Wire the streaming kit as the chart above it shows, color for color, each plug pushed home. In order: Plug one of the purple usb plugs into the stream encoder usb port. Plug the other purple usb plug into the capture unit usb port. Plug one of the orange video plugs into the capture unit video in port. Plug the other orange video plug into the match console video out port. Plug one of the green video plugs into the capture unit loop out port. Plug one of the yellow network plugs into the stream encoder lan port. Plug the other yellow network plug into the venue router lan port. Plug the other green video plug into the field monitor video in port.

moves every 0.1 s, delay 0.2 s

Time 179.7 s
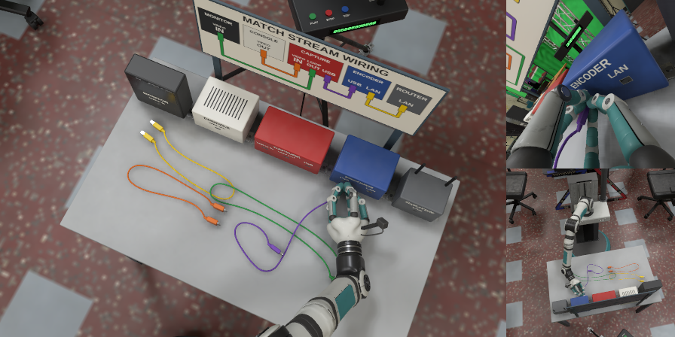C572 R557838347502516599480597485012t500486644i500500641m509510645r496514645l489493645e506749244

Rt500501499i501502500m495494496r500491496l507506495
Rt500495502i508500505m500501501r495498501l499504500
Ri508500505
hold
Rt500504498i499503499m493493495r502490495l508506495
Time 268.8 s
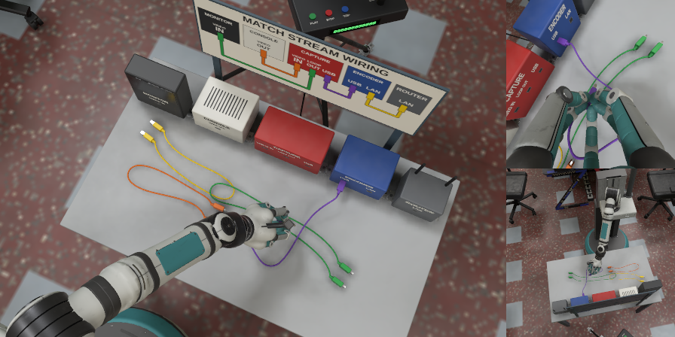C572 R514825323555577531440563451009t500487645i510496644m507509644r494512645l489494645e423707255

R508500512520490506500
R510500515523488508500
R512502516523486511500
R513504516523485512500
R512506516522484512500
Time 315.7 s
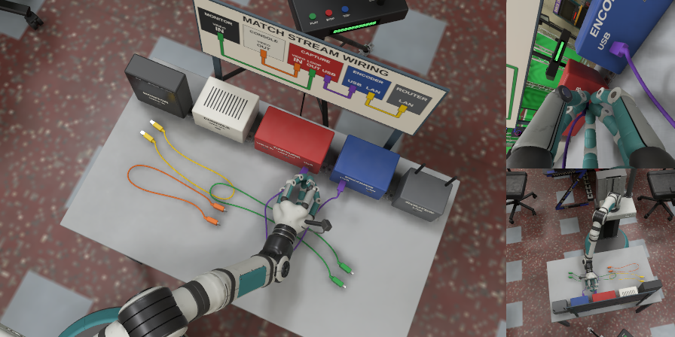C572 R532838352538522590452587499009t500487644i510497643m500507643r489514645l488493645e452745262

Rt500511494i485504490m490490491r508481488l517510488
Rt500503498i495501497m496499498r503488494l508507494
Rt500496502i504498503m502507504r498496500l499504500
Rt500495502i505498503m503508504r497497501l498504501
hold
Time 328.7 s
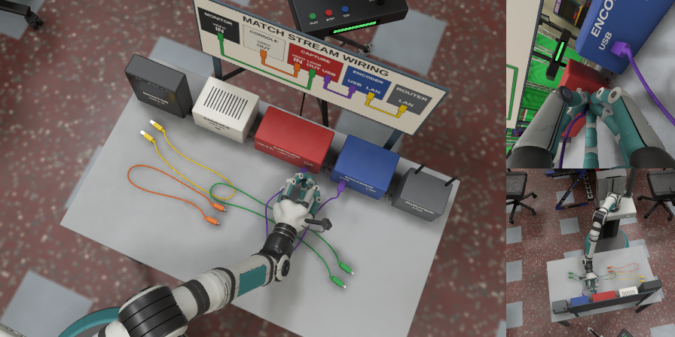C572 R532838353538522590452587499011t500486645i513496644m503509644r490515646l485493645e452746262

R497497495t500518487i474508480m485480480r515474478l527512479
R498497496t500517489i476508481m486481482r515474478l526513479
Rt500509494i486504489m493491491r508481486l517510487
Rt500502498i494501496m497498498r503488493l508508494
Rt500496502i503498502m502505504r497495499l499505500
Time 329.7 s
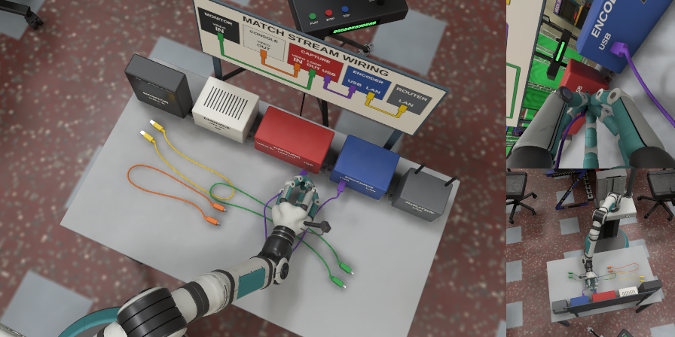C572 R531837351538522590452587499003t500491642i509499642m499504640r493513644l489492644e452744261

Rt500514490l525514479
Rm491484485
Rt500511492i480505485m492487488r513478482l521513483
Rt500506496i488503492m496493494r508484489l514510490
Rt500500499i496500498m500499500r502491495l506508496
Rt500494503i505497503m505506505r497498501l497505502
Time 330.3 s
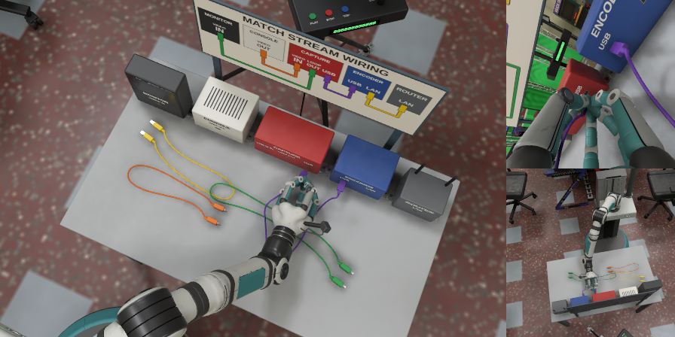C572 R531837351538522590452587499001t500492642i509499642m499504640r493512644l489492644e452744261

Rt500497502i501499501m504504503r499495499l500505499
Rt500507496i488503492m497493494r508484490l514510490
Rt500517488i475507480m489482482r516474478l526513478
Rt500518488i474508479m488481481r516473476l527514477
Rt500515489i476507481m490484484r515474478
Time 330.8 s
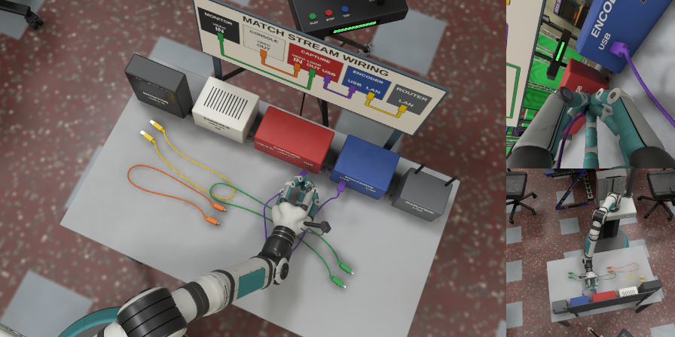C572 R531837351538522590452587499001t500492642i509498642m500504640r494512644l489493644e452744261

Ri477507481r514475478
Rt500512491i480506484m491487487r512477481l521513482
Rt500506496i488504491m494492494r507483488l514510489
Rt500500499i496501497m499499500r502490495l506507496
Rt500494503i505498502m503506505r496497500l497504501
Ri505498502m504506504r496497500l496504501
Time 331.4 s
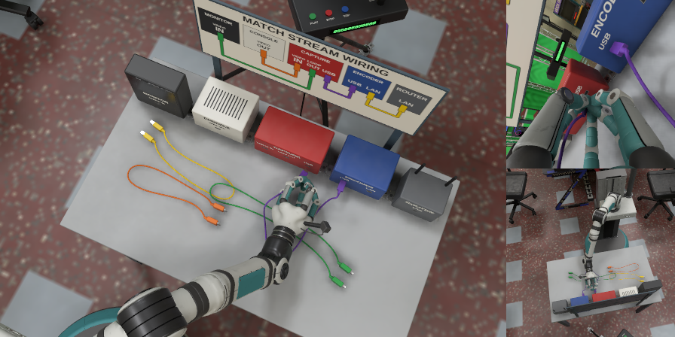C572 R531837351538522590452587499002t500491642i510498642m500504640r494513644l489493644e452744261

Rt500496502r496497500
Rt500504498i493502496m498497497r502489494l508507495
Rt500514492i480506487m489485488r511479485l521511485
Rt500520486i473509478m484479479r516472475l529513476
Rt500513492i481506486m489485487r512477482l522512483
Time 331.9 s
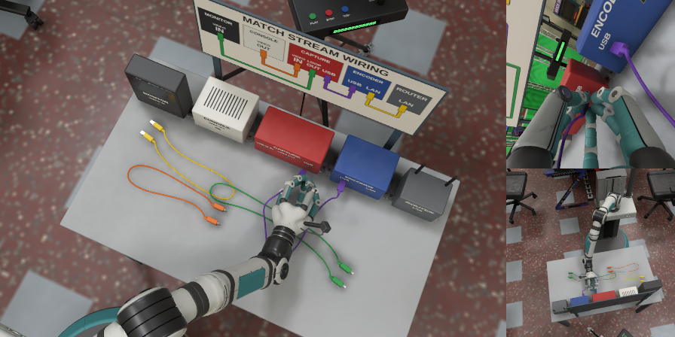C572 R531837351538522590452587499005t500490642i510497642m501506641r492513645l488493644e452744261

Rt500506496i490503493m495494495r506484490l513510491
Rt500499500i498500499m500501501r501491496l504507497
Rt500494503i506498504m504507505r495498501l496504502
Ri505498502
Ri504498502
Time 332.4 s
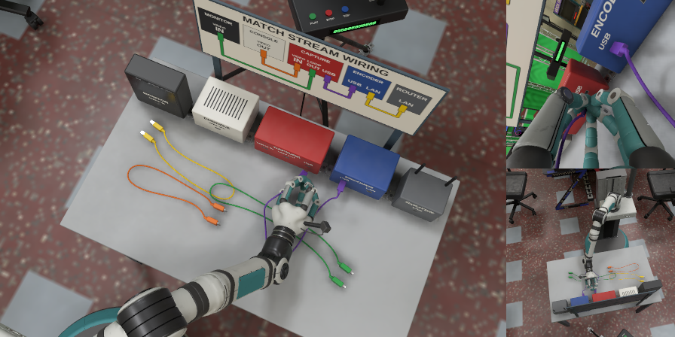C572 R531837351538522590452587499005t500489643i511498643m500505641r492514645l487492645e452744261

Rt500503499i496501498m500498499r502491496l506506496
Rt500513492i482505488m492487488r511481486l519510486
Rt500520486i472509478m486478478r518472475l529513475
Rt500517488i475508480m488481481r517473476l527513477
Ri477506482m491485485r515474478l525513479
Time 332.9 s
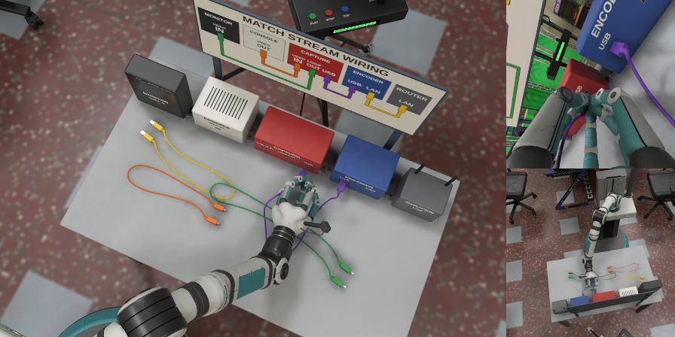C572 R531837351538522590452587499002t500492641i509499641m499504639r493513644l489493643e452744261

Rr515474479
Rt500514491i478506483m491486487r514475480l524513481
Rt500508495i485504490m495491493r509481487l516511488
Rt500502498i493501496m499498499r504487493l508508494
Rt500496501i502499501m503504503r499494498l500505499
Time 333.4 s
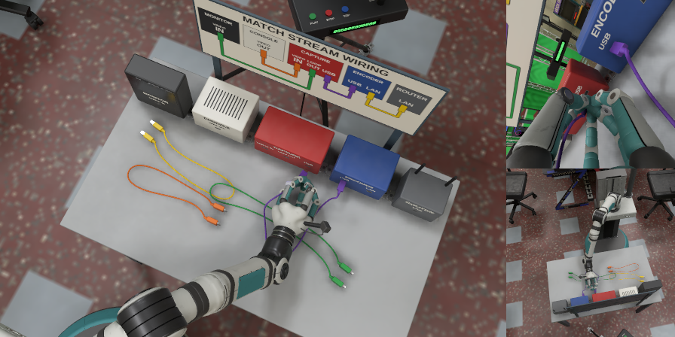C572 R531837351538522590452587499001t500492642i509499641m499503639r494513644l489493643e452744261

Rt500494502i505498502m505507505r497497500l496504501
Ri504498502r497497500
R499498499t500498501r498496499l499505500
R499496496t500503499i495501498m498498499r502491496l506506497
R498495493498498497500t500508497i489503494m494492494r506487492l512507493
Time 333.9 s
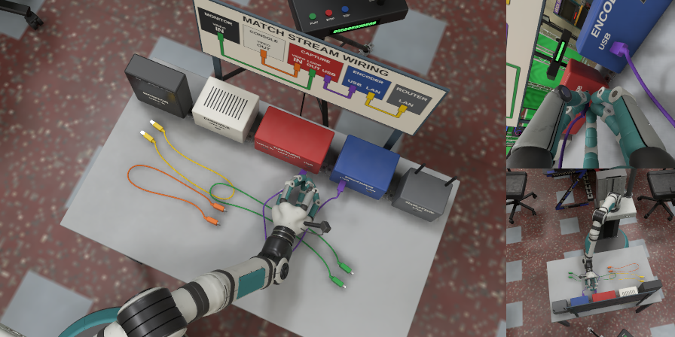C572 R531837351538522590452587499012t500486644i514496644m504509644r491515646l485493646e452744261

R497496493492495490500t500507497l512507493
R497497495486491483500t500504498i493502496m496495496r505488493l509507494
R497498496483490479500t500493504i507498504m506508506r495499502l494502503
R497498496483490479500m506509506l493503503
R495498496483489480500l494503503
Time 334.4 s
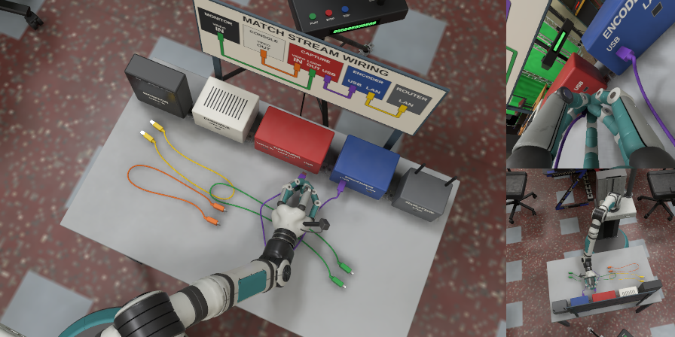C572 R530836348534530589472594479006t500489643i511497643m501505641r492515646l487493645e451740259

R495499496483489480500t500498501m503504502
R495499497483490479500m502502501r499497500l500503500
R494500497483490479500r500496499l501504499
R494499497483489480500m502501500r501496499l503504499
R494500497483489480500i499500500r502495498
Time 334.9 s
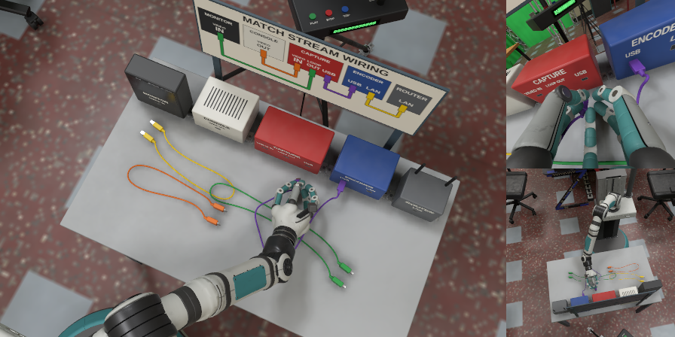C572 R528837346532545584515585449018t500483647i517495646m507513646r488516648l481494648e448734258

R494499498483490479500r502495498l504504498
R493500498483490479500m501500500r502494498l504504498
R493500497483490480500r502494497l504504497
R493502497483490480500m501500500l504504497
R493501498483489480500r501494497l504504497
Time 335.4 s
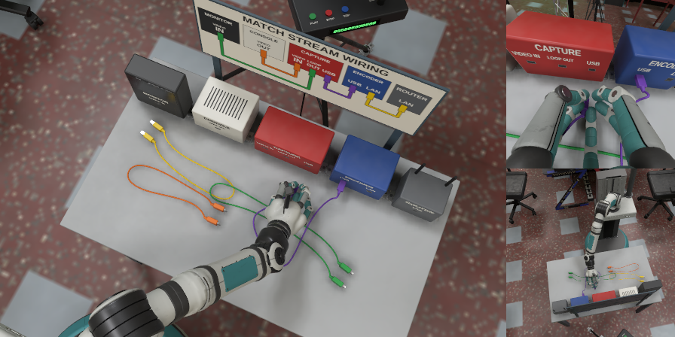C572 R525838345536557574553553434018t500483647i516495646m509513646r490515648l483494648e443728259

R493502497485491482500
R495504496492495489500r500494498l503505498
R496505496
R498506496r499493498
R498505496500500500500l502506498
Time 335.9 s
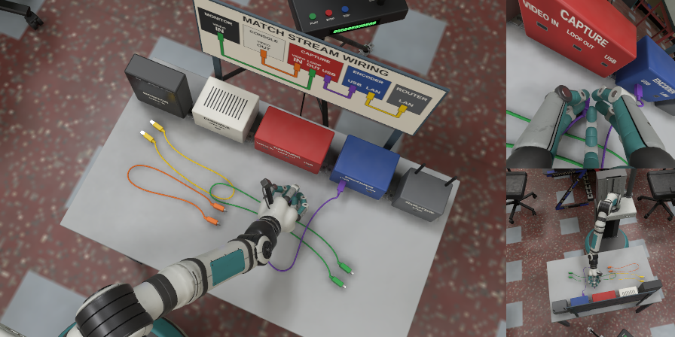C572 R522840343542562567571524434017t500483647i516495646m509514646r492514647l485493646e440726261

R498506496
R498504497t500497500i503499500m502502500r496496498l499506499
R499501499r495496498l498506499
R500497501t500498500l498506499
R500496502t500496500i504498500m503504500r494499498l495504499
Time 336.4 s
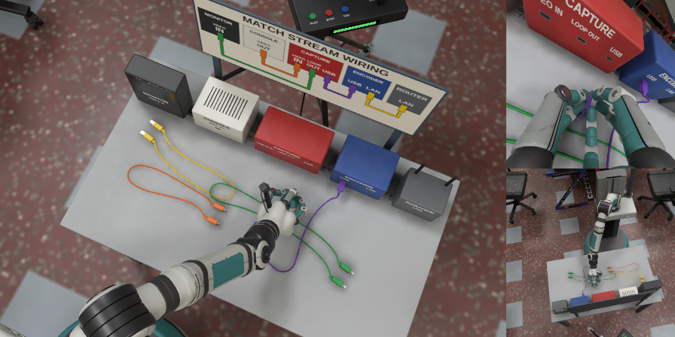C572 R522843342542562567571524434020t500481646i517495646m510515646r490515646l483494646e441727261

R500496501t500498500i502499500m502502500r495498498l497504499
R500496500t500495500i505498500m503504500r493501498l494503499
R500495499r495501499l495502499
R498493497r496501499l495501499
R497492496r498501500l497500500
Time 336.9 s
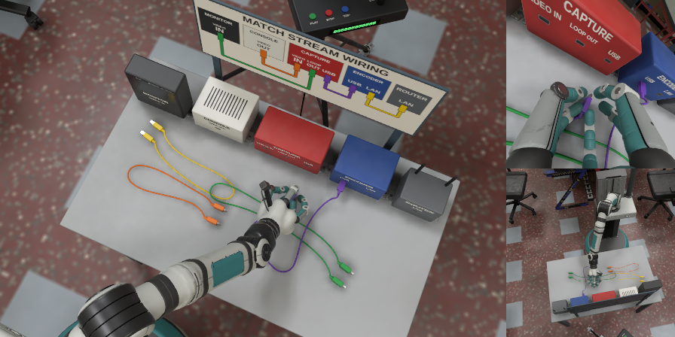C572 R522841343542562567571524434032t500476646i522493646m513519646r483518645l476495646e441726261

R498494497
Rr501500501l500499500
Rr503501501l501499500
Rl502498500
Rr503501501l502498501
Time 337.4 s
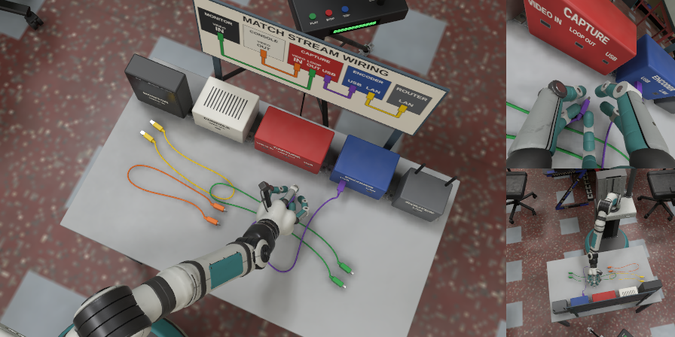C572 R521839342542562567571524434034t500475647i524492646m514520646r482519646l474494646e440725260

hold
hold
Rl501500500
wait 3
R499499499498504502500
R499501499496509503500
R499501500495511504500
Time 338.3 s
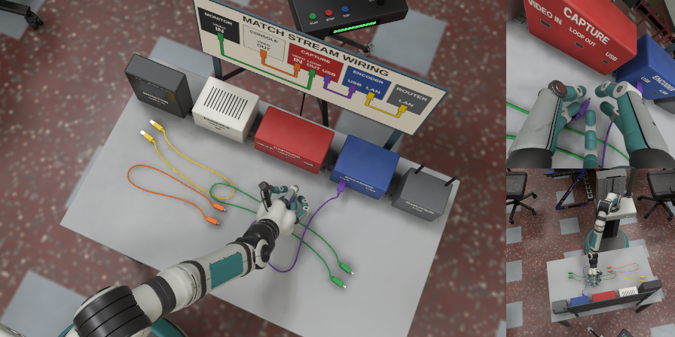C572 R521840342543564564568524430034t500475647i524492646m514520646r485520647l476493647e439724260

R500501500495511504500
R500501500495511503500
R499502499495510503500
R499503500497506503500
R500504499
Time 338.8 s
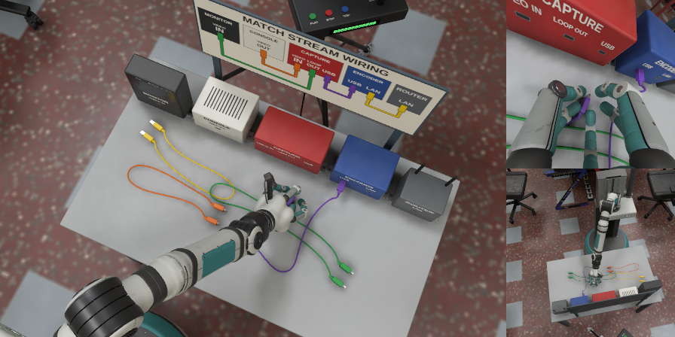C572 R521841341549571550553522418034t500475647i524492646m514520646r485520647l476493647e436724264

R498504497
R497501496i499500500r500499500l501500500
R496500495
R496500494t500502500m500499500r501498500l502500500
R496500496i499501499m499499499r501498499l502500499
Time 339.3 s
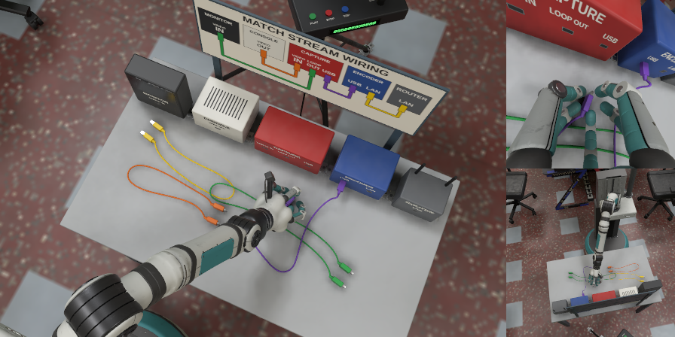C572 R521843340549572549551522417033t500475647i523492646m514520646r486520647l476493647e436724264

R497501497t500505498i494502497m496495497r504494497l507502497
R498502498t500502500i498501500m499499500r501498500l502501500
R499502498t500504500i498500501m499498501r501498501l503501501
R499501499i499500502r501499502
R498501499t500503501i497501501m498498501r501498501l503501501
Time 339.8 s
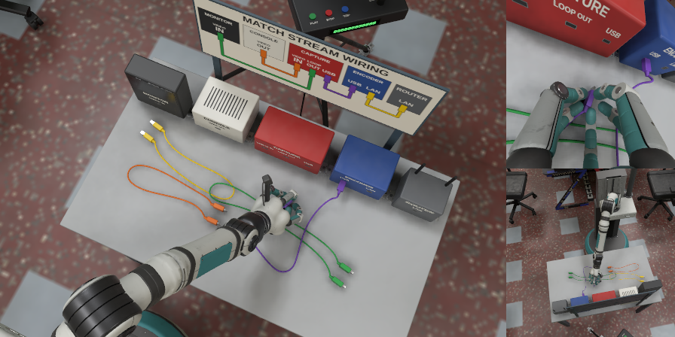C572 R520844339549572549551522417025t500479646i520493646m513517646r489516646l480493646e436724264

Rt500501500i499500500m500499500r500499500l501501500
Rt500504498i494502497m496495497r502494497l506502497
Rt500508496i489504494m493491494r505490494l511504494
Rt500508496i489504494m493491494r505490494l512504494
R500499499t500507497i490503495m494492495r505489494l512505494
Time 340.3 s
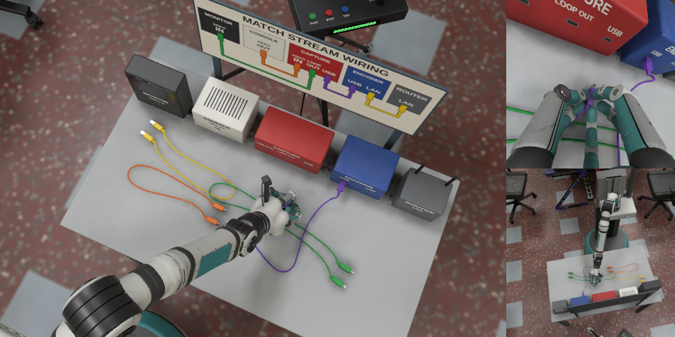C572 R519844339549572548551521417014t500485645i514495644m509512644r494513644l485494645e436724264

Rt500506497m495494496l510506494
hold
Rm495494496r504489494l510506493
Ri494502496
R499498499
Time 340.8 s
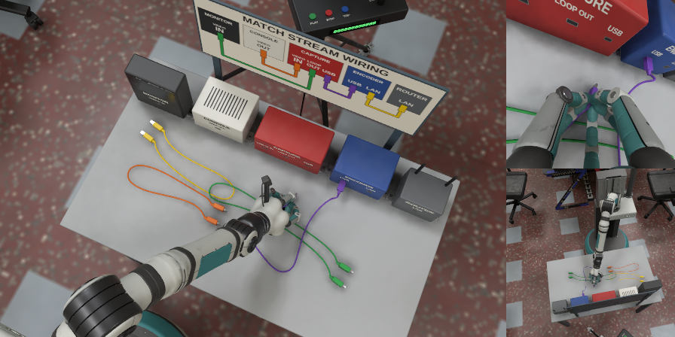C572 R519845339549572549551522417008t500488644i510496642m507509643r495512644l488494644e436724264

R499495499l510506494
R500493499
R500492499
R499494499
hold
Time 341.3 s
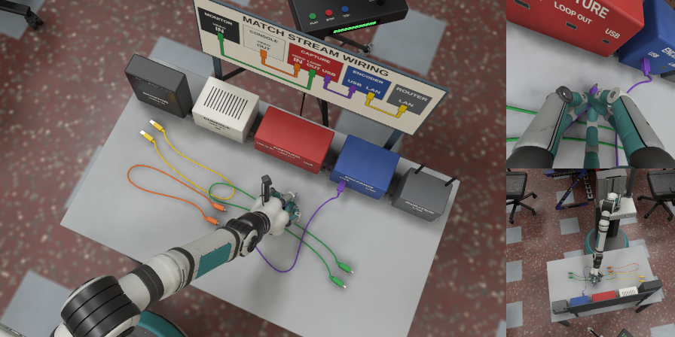C572 R519842339549572549551522417008t500488644i510497642m507509643r495512644l488494644e435722263

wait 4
R500499499
hold
hold
R500499499
hold
R500497499502501500500
R501486500510504501500
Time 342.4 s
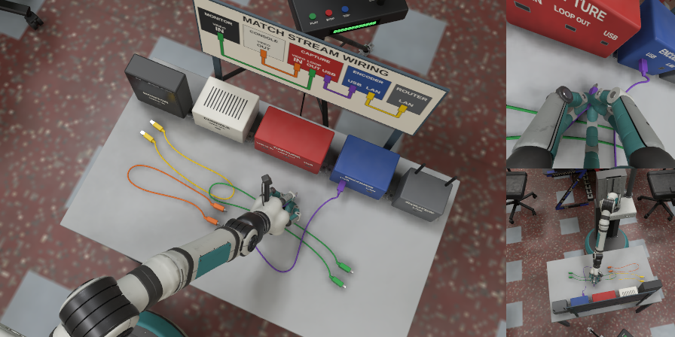C572 R519842339549572549551522417008t500488644i510497642m507509643r495512644l488494644e435722263

R502476501518507504500
R503477501522507508500
R503484501523506511500
R504489502522504515500
R504490503522502518500
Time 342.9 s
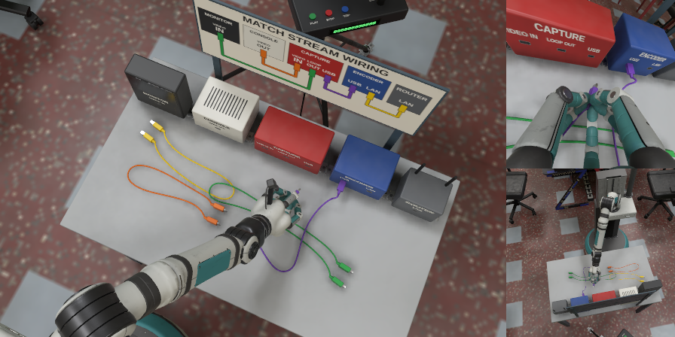C572 R520834340549562561540546421008t500488644i510497642m507509643r495512644l488494644e436720259

R505492503522501521500
R505494503522500524500
R507495504522498527500
R507498504521496530500
R508501505518494531500
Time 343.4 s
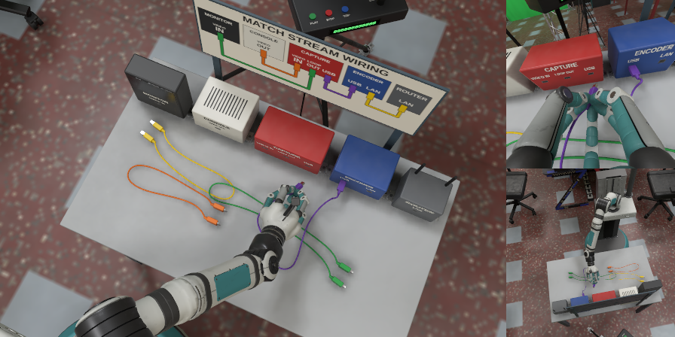C572 R523829342530548582513584447008t500488644i510497642m507509643r495512644l488494644e445727255

R508503506515492530500
R507505506511491527500
R506506506509490523500
R506507507506490518500
R505508507504491514500
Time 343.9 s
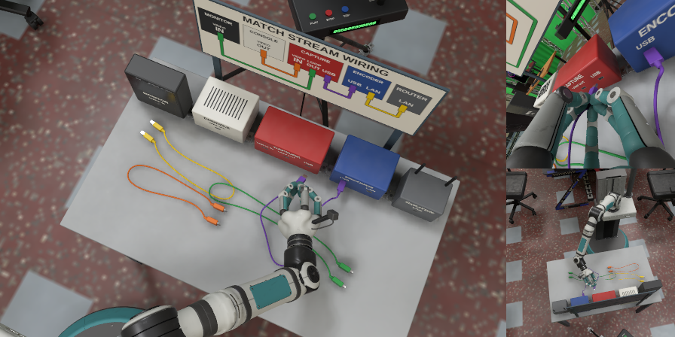C572 R526831346494529595468590470008t500488644i510497642m507509643r495512644l488494644e458748254

R504509508503494508500
R504510508502496503500
R502507506502498500500
hold
hold
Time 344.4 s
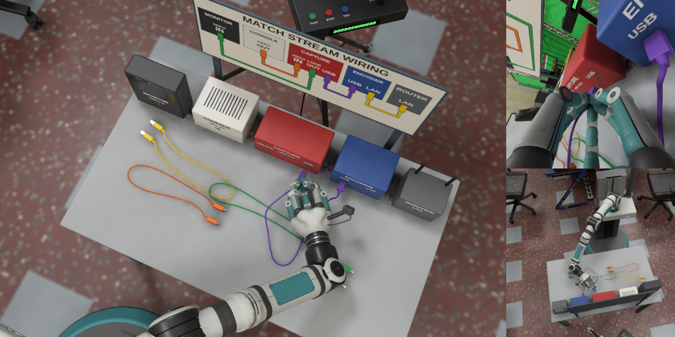C572 R529836350480524595459586470008t500488644i510497642m507509643r495512644l488494644e462768255

hold
hold
R501499503501499501500
R503499505501498502500
R502500505
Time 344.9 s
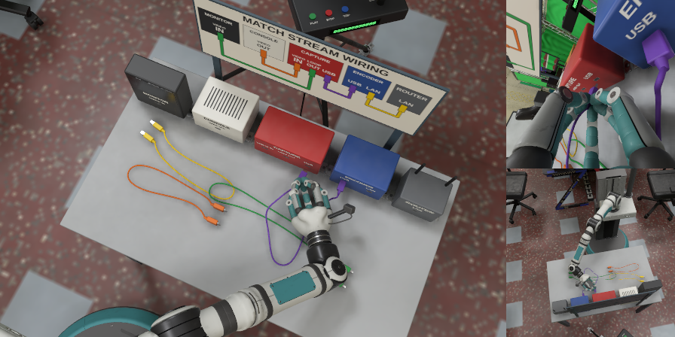C572 R529836351479522595459586471008t500488644i510497642m507509643r495512644l488494644e462770255

R501499504
R500499503501500500500
R500499502
R500499502
R500498502
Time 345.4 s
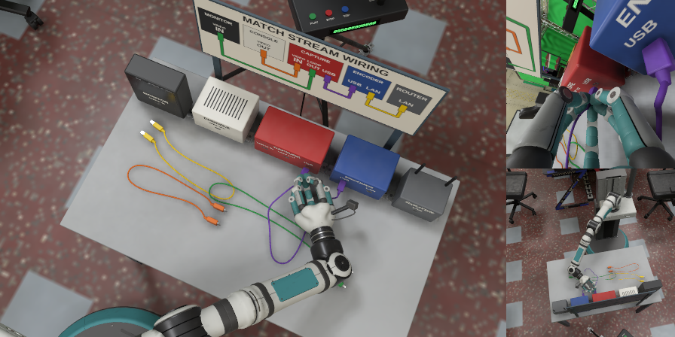C572 R530837353478521595458586471008t500488644i510497642m507509643r495512644l488494644e462776256

hold
hold
hold
R499499501501506498500
R499499500501512496500
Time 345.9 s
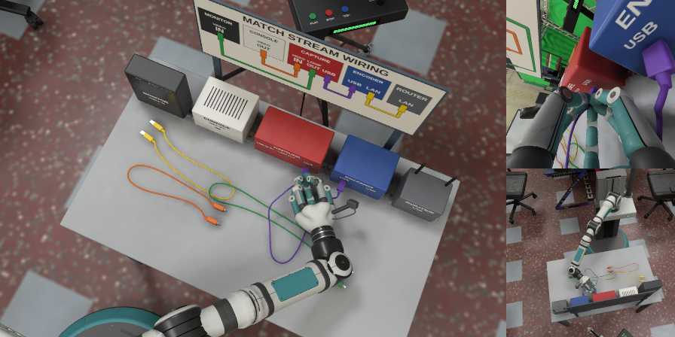C572 R531837353478521595458586472008t500488644i509497642m507509643r495512644l488494644e462777256

R498498500500516495500t500502499i498501499m497497498r502493496l506504496
R499498499499517495500t500500501i501500501m499500500r500495498l503503498
R499499499499518495500
R499499500500518495500t500501500
R498499500500518495500t500502499i499501500m499498500l505504498
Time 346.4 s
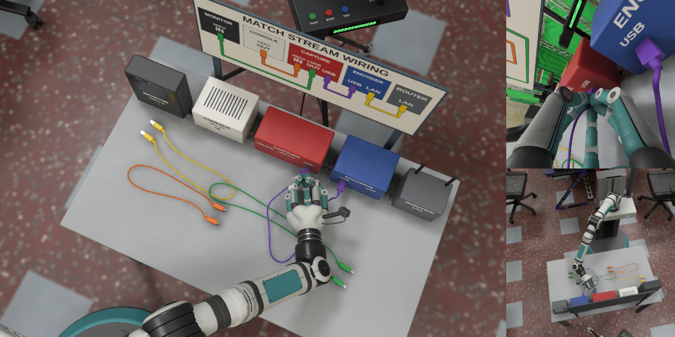C572 R530837353504521598459589482010t500487645i511496643m507510643r493513645l487494645e459757257

R499498500499517495500t500503498i498501499m498497499r504492497l506504497
R500498501499512496500i496501498m498496498r505491496l508505496
R501498502500506498500t500504498i495502498m497495497r506490495l508505495
Rt500505497i495502497m497495496r506490494l509506494
Rt500506497i494502497m496494496r506489494l510506494
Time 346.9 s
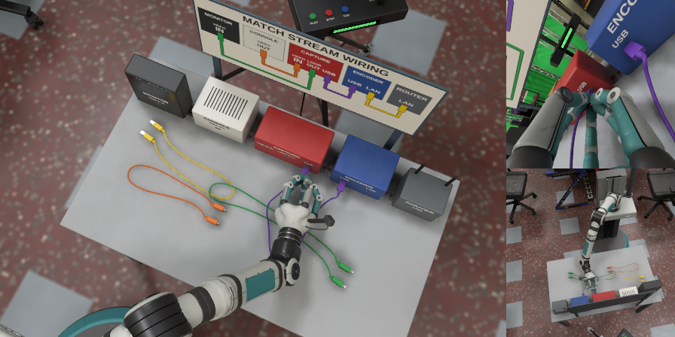C572 R530837352527521594461592491008t500488644i510497643m506509643r493512645l488493645e454747260

R500499499500500500500t500506497i493502496m496493496r507488493l511507493
Rt500506497
hold
Ri493503496m495494496l511507493
hold
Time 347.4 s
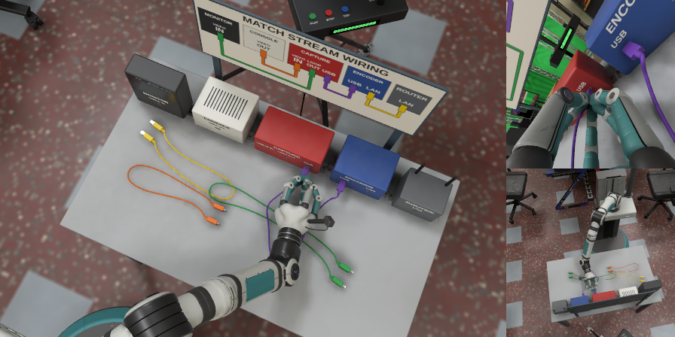C572 R530837352527521594461592491006t500489644i509497643m506508643r494511644l489493645e454747260

hold
Rt500506496r506488493
Rt500496503i505499504m503504504r496501503l496503502
Rt500496502l495503502
R500499501t500497502r495501503
Rl497503501
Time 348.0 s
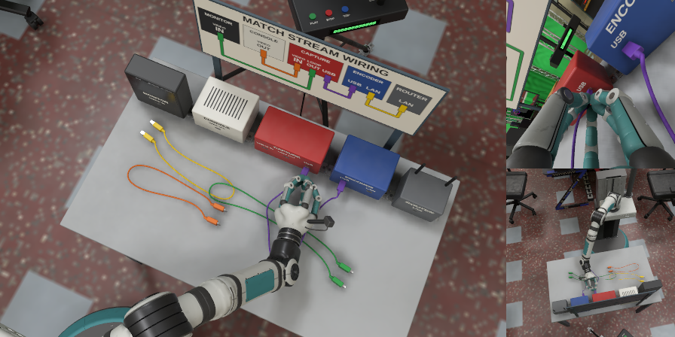C572 R530837351527521594461592491010t500487646i511496645m507510645r493512646l487493646e454747260

Rl499503500
Rr499497499
Rl501503500
Rr500496498l502503499
hold
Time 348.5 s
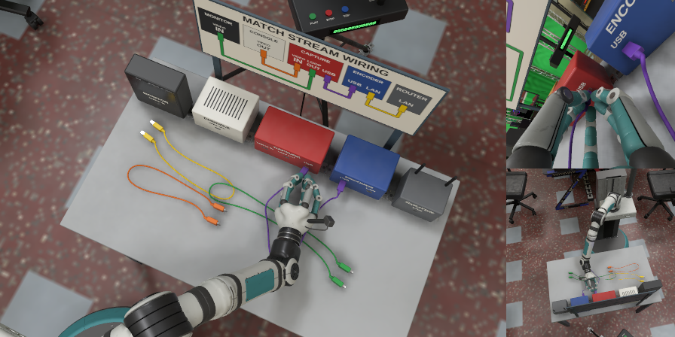C572 R530837352527521594461592491015t500485647i513496647m508512647r490514648l483495648e454747260

Rr500496498
Rr500495498l502503499
Rl503503499
Rr500494498l503503498
Rr500494497
R499499500500502501500r500494497l503503498
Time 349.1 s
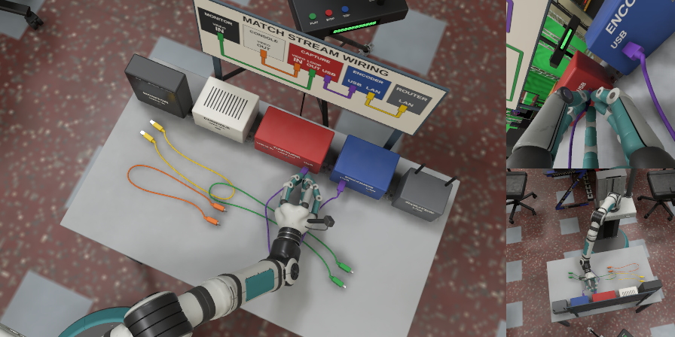C572 R530837352527521594461592491015t500485647i513496647m508512647r490514648l484495648e454747260

R499498500500505502500r500494497
R499498500499510502500l503504498
R498498500499515502500r500494498
R498499500499518502500l503505498
R498500500499519502500
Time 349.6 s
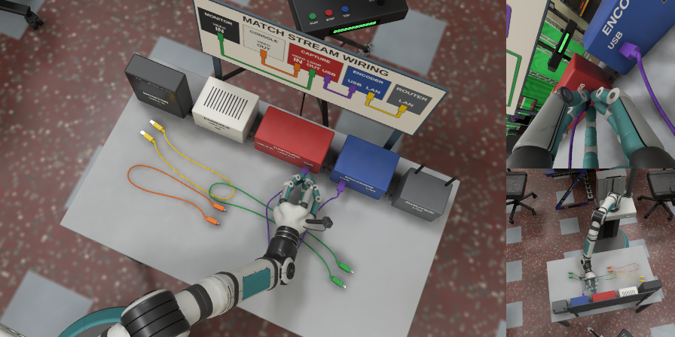C572 R530837352536522590458591494014t500485647i514496647m508512647r492513646l486494647e451743262

R498499499499514502500
R499499500l502506499
Rr498494498
hold
Rl502507498
